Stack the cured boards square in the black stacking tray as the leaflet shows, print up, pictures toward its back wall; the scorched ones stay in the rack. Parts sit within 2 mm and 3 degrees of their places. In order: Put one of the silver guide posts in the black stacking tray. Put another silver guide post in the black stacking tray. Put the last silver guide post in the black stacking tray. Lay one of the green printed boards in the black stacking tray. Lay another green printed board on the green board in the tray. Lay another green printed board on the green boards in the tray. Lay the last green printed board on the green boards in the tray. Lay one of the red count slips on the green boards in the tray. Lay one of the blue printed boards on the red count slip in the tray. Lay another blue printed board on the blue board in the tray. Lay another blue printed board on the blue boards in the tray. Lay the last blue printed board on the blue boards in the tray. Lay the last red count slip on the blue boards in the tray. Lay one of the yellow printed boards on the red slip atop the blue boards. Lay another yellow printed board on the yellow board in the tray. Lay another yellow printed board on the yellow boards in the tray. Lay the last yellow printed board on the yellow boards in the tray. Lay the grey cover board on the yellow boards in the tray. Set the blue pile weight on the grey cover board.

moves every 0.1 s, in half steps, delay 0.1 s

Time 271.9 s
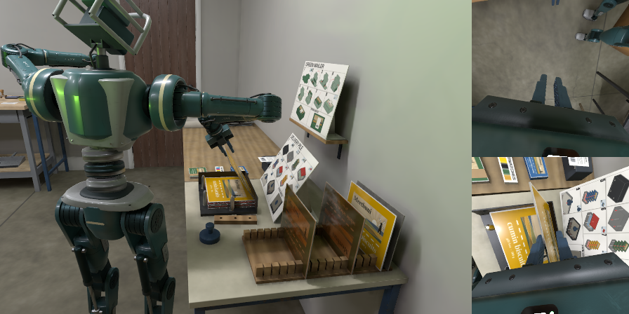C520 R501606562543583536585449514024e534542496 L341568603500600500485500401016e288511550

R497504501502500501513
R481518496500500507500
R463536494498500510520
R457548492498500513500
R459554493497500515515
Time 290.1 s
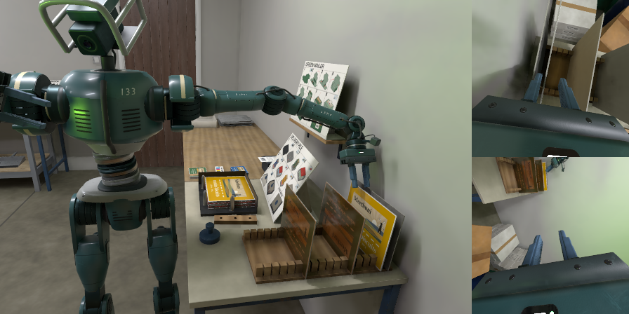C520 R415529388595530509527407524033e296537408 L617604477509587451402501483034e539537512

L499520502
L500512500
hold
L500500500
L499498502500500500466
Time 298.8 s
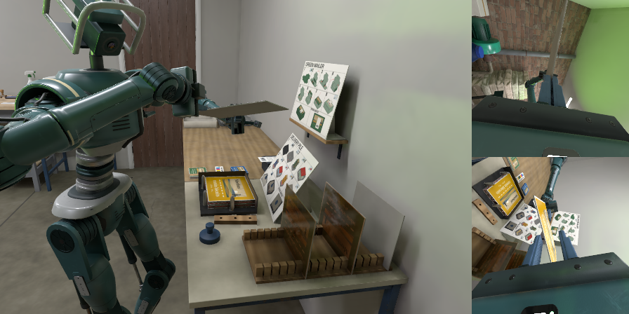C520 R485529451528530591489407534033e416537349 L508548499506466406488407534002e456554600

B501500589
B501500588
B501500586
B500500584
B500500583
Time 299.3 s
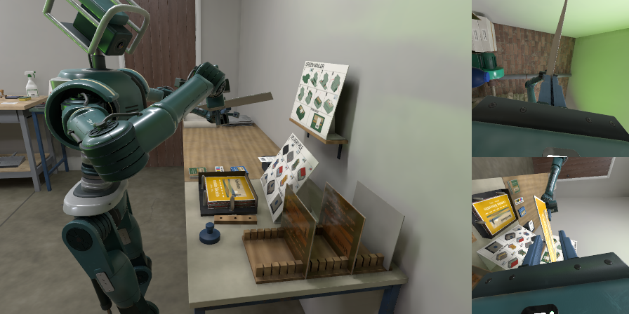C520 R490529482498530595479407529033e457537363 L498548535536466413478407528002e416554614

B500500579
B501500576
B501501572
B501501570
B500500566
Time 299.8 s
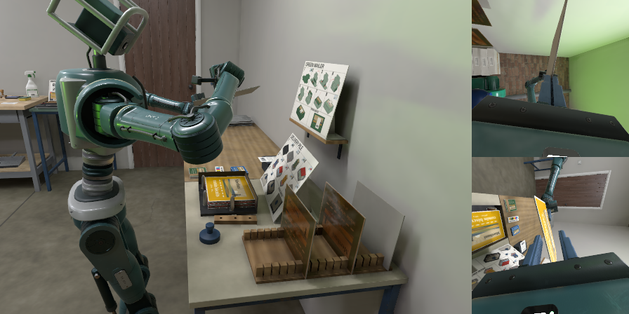C520 R487529509472530591471407522033e488537386 L479548562558466426471407521002e378554616

B500500562
B500500557
B501500552
B501500546
B500500541
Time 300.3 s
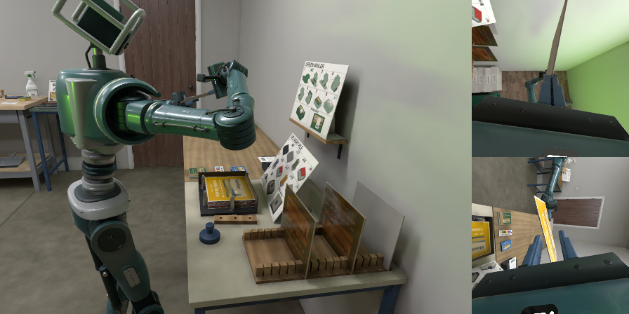C520 R479529528453530583467407516033e507537410 L461548578572466440468407515002e349554609

B500500536
B500500531
B500500525
B500500519
B500500513
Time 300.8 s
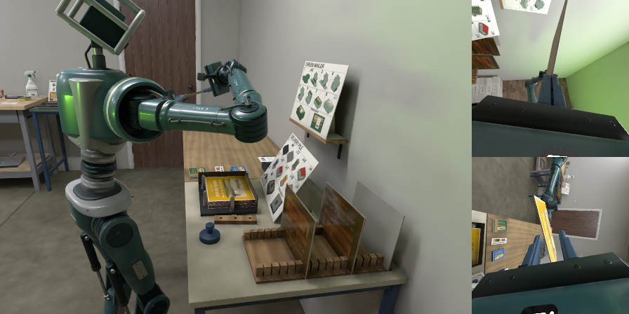C520 R473529538444530577466407512033e515537425 L449548585579466449466407511002e334554603

B500500507
hold
hold
R499516512
R497530525499498502491
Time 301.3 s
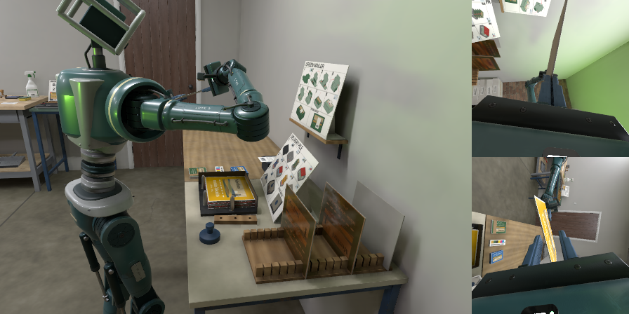C520 R472529539443530576466407511033e516537427 L447548586580466450466407510002e331554601

R487536540501498503500
R478530546
R477520537
R480510525
R489506512
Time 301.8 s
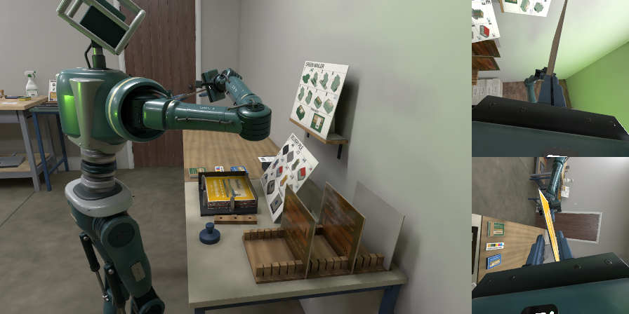C520 R468536549441529576466406510024e518540436 L447548586580465450466407510002e331554601

hold
hold
R500500500500500500476
hold
R500500500
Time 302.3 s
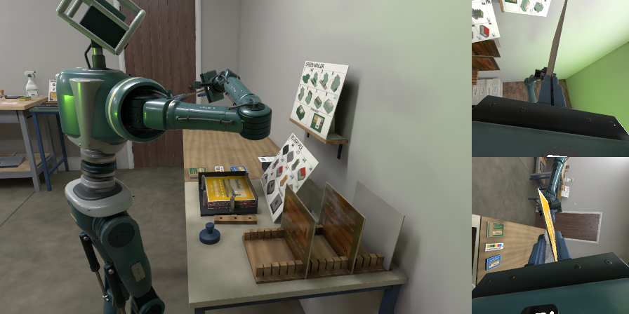C520 R467537550442529576466406510014e519540438 L447548586580466450466407510002e331554601

hold
hold
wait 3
L500500500500500500522
hold
hold
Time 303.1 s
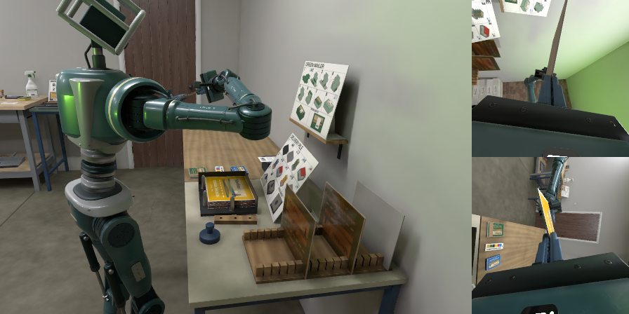C520 R467537550442529576466406510002e519540438 L447548586580466450466407510005e331554601

hold
hold
hold
L492504504
L479510512
R503504502496506502500 L456518528
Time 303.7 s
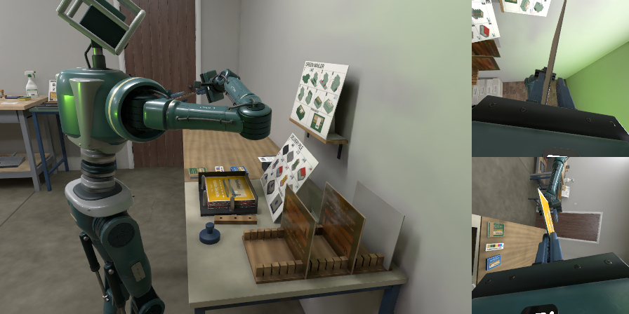C520 R467537550442530576466406511002e519540438 L447548587580465450466407510024e330554601

R510516507487514505500 L429530546
R521536512472528512500 L411534555507500507516
R532558517457544519500 L401532555522498518500
R538568519449556521500e496430509 L401526551531498526500
R538570519449562521500e495426525 L405522549534498531500
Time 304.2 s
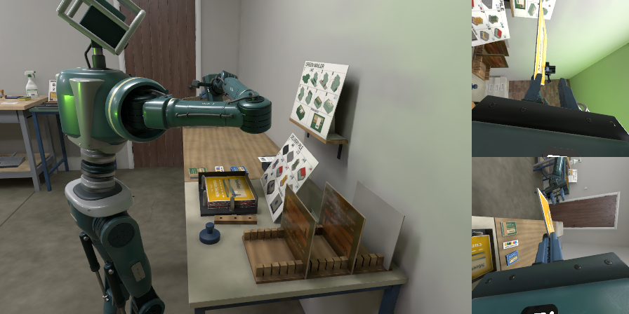C520 R471544552454540579479408534002e519534438 L428555598582474449472404504037e318547596

R541568518452564520500e495438535 L409522547534498531500
R542568517456566518500 L411522548536498529500
R543566515460570516500 L409522547536498532500
R543568515462578513500 L404522550538498533500
R544574514463586511500 L395522556541498536500
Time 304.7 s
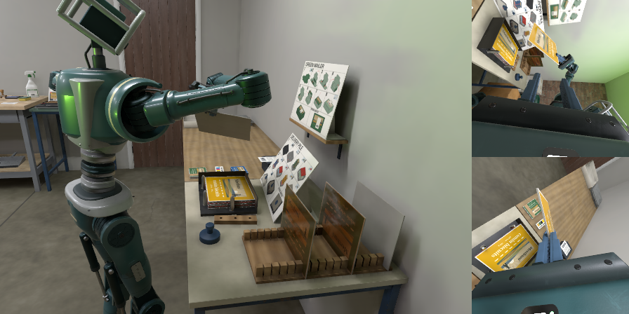C520 R482562557491568572524431568002e517520448 L404561610585514449499404473040e306536586

R546576515470592508500 L387524561543498537500
R549578514477596506500e477496611 L386524562543498540500
R545576512483596503500e471504609 L386524562541498538500e483486476
R540576508486590500500e469520605 L385524564543498537500
R530574506491568499500e475532582 L382524564544498538500
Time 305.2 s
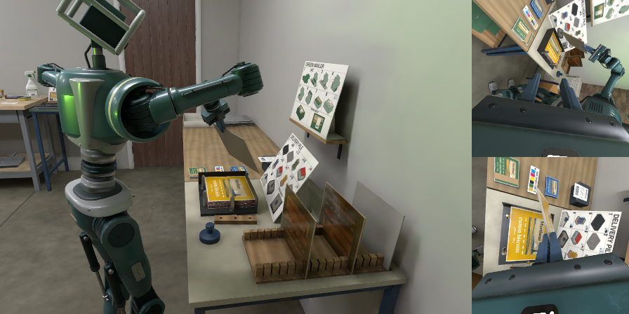C520 R495581561534584542577450539002e513517475 L375567625574557465530425441040e300530578

R513566502496536499500e487532547 L384522566544496538500
R504550498 L382520564543496540500
R499524497500502500500 L381518566543498540500
L384516566543498537500
L388516563541498536500
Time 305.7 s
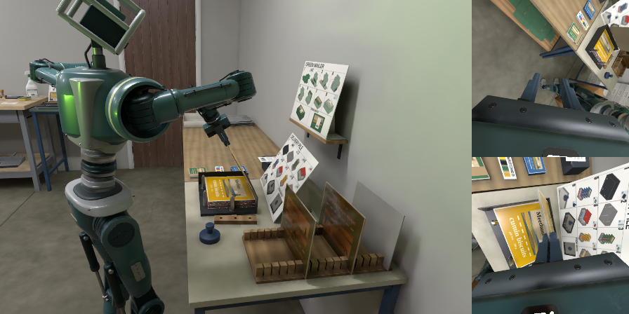C520 R499595561545585526585450515002e510524486 L344572642549587495551467421040e297525573

L408514553534498531500e493492483
L436508536524498522500e494498488
L465504522514500512500
L486502510507500505500
hold
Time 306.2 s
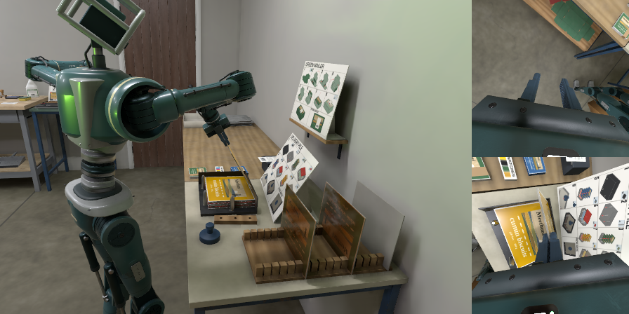C520 R498595561545585526585450515002e509524486 L323574654528594519556500417040e295523569

hold
hold
R502518504
R506538509501502498500
R509544511
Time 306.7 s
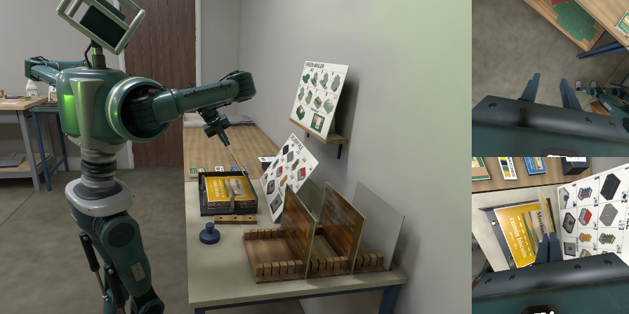C520 R499596562545585526585450515002e509524487 L323574654528594521556501417040e295523569

R511532512
R509522511
R505514511
R503510509
R503504507500502500522
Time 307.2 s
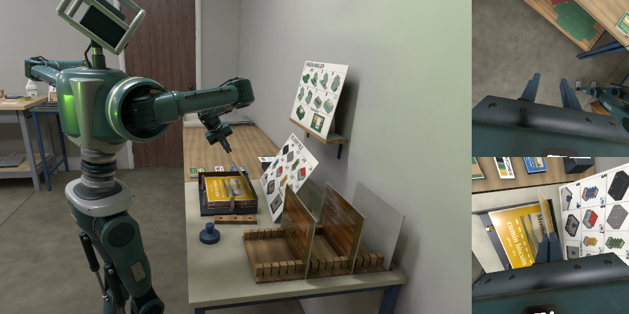C520 R501605565546585526585450514002e509530489 L323575654528594521556501417040e295523569

hold
hold
hold
R498504499500500500513
R482518495
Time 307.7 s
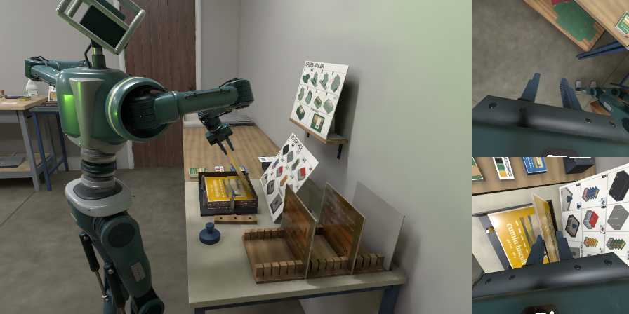C520 R501605566546585525586450513024e508530490 L323575654528594520556501417040e295523569

R465534490500500500516
R456544489
R458548490500500500515
R464550492
R469552493500498500504e487528523
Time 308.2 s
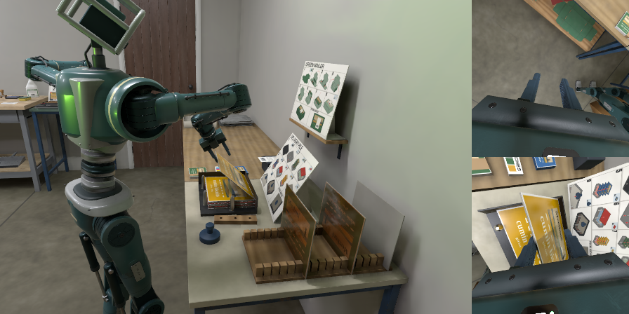C520 R493614564546585525586450513058e507535494 L323575654528594520556501417040e295523569

R473552493e485526521
R473554493500500500500
R475554495
R479552495
R485548497
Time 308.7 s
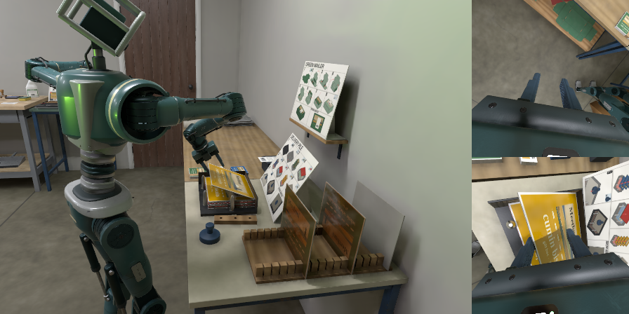C520 R486628562546585525585450514062e503543499 L323574654528594520556501417040e295524569

R488544496
R491536499
R494528498
R491514499
R487504498
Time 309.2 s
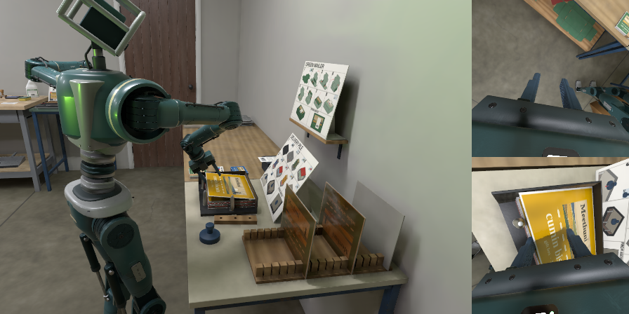C520 R483638562546585525585450513062e500551501 L323575654528594520556501417040e295524569

R481500496
R481500496
R487500498
hold
hold
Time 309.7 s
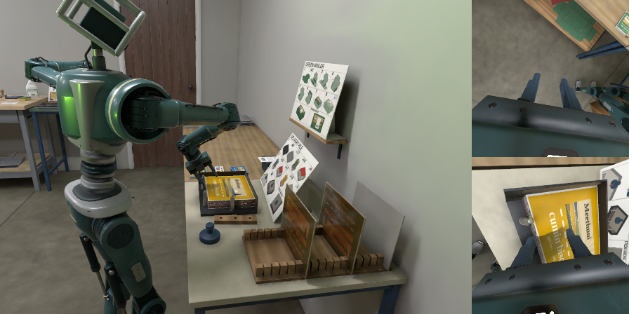C520 R479639561546585525585450513062e499552502 L323575654528594520556501417040e295524569

hold
R503484499
R504464501
R510430502
R513404502500496500471e523430482
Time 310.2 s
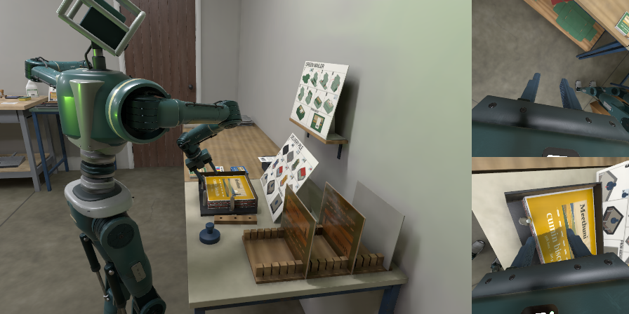C520 R479634561546585525585450514062e500550502 L323575654528594520556501417040e295524569

R511386498502480501500
R504380491504460505500
R496380481507440507500
R493378475510424507500
R488378472515416503500e542424366
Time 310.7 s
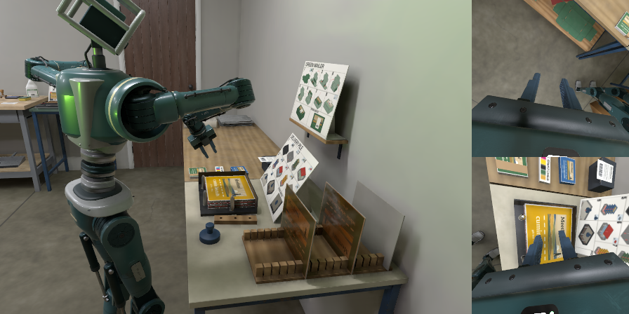C520 R481604558532585542578452539033e509529489 L323575654528594520556501417040e295523569

R485380473520416502500e530438358
R484378474528416498500e519458353
R485380475535418495500e506470358
R489394478537430492500e495478380
R492408480536442491500
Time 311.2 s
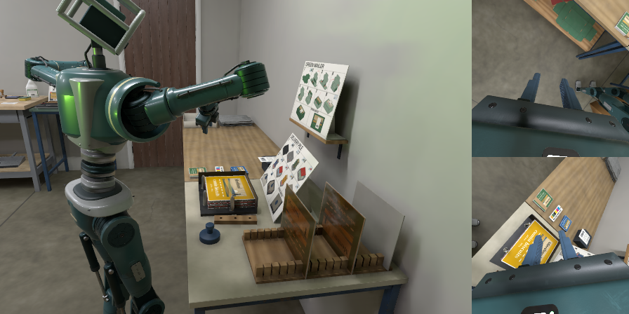C520 R477573551492572569533437570033e516515453 L323575654528594520556501417040e295523569

R491420482534450490500
R493414483536450486500e503552429
R493406478543448481500e506578436
R492402473545448478500e505584447
R492396470550446474500e501570464
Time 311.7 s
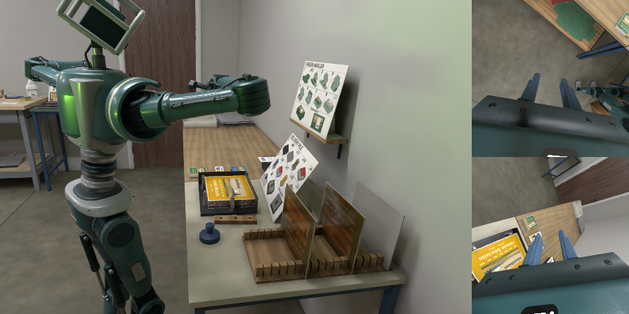C520 R474549545464549579494414551033e516523431 L323575654528594520556501417040e295523569

R491398472550448474500e499546480
R492418477542458478500
R494446484529472486500
R497474493515486493500
R498492499
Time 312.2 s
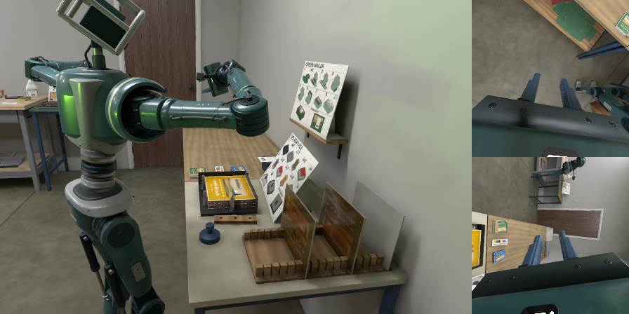C520 R472529539444530577466407512033e516534426 L323575654528594520556501417040e295523569

R499500502500498500500
hold
hold
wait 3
R499502502
hold
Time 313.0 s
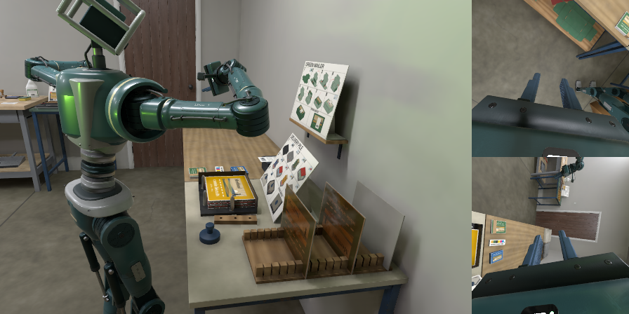C520 R472529539443530576465407511033e516534426 L323575654528594520556501417040e295523569

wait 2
B500500499
B500500494
B500500487
B500500480
B500500473
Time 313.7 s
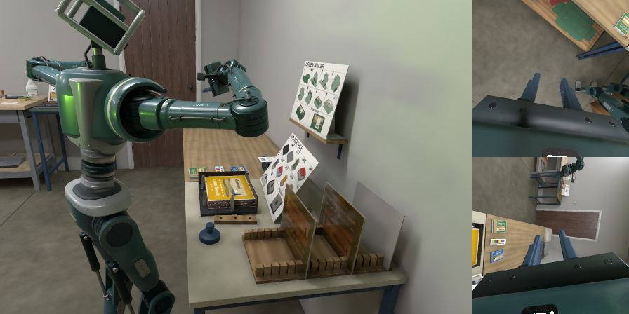C520 R473529538444530577466407512033e515534424 L326575655528594520555501417040e297523571

B500500466
B500500459
B500500453
B500500448
B500500442
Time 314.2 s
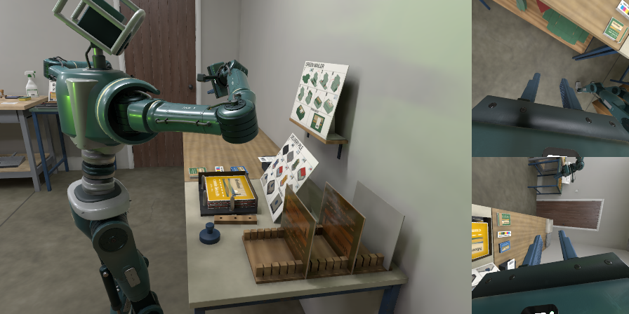C520 R480529527454530584467407516033e506534409 L349575663530594516544501410040e309523582

B500500436
B499500431
B499500428
B500500424
B500500421
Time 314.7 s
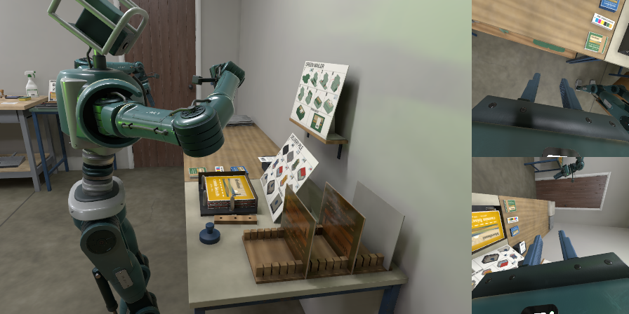C520 R488529506475530592472407523033e486534385 L392575668533594509521501402040e334524599

B500500418
B500500415
B500500413
B500500411
B500500412
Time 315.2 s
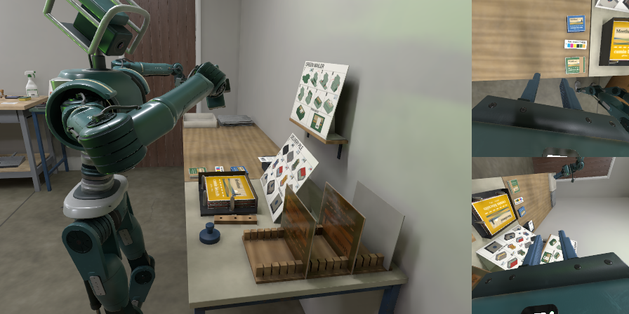C520 R490529476504530595480407530033e453534361 L447575660534594498491501400040e372524611

B500500413
B500499413
B500499414
B499500415
B499500417
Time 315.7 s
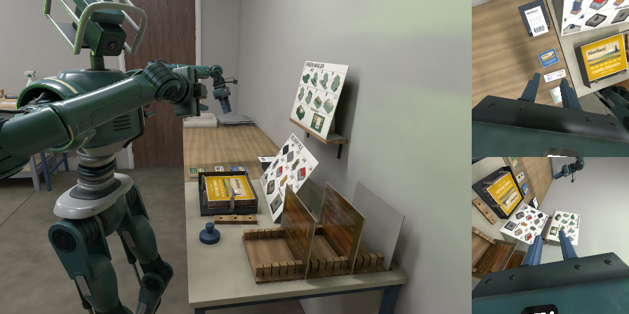C520 R483529446533530589491407535033e412534348 L500575633532594488461501408040e413524611

B500500420
B500500423
B500500427
B500500432
B500500437
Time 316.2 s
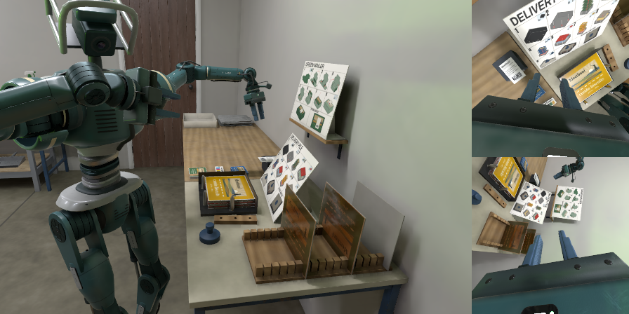C520 R469529422557530576501407536033e373534348 L538575597527594479436501423040e449524600

B500500443
B500500448
B500500454
B500500460
B500500467
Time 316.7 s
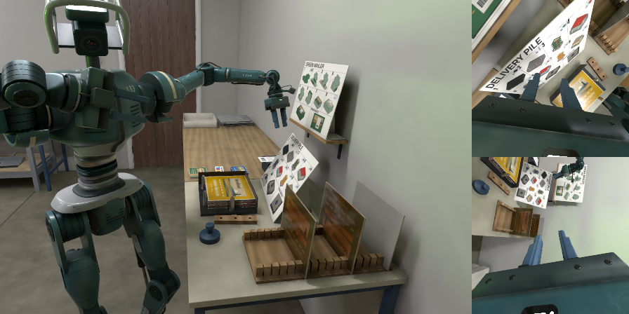C520 R455529407572530563508407535033e346534355 L559575565522594474422501438040e472523586

B500500473
B500500480
B500500487
hold
B500501492
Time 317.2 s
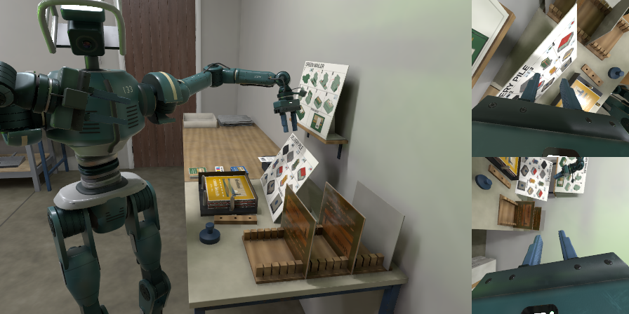C520 R448529402577530556511407534033e335534360 L565575549520594472417501445040e481523579

B501504479
B503508461
B505511446
B507513435
R500500500 B507513430
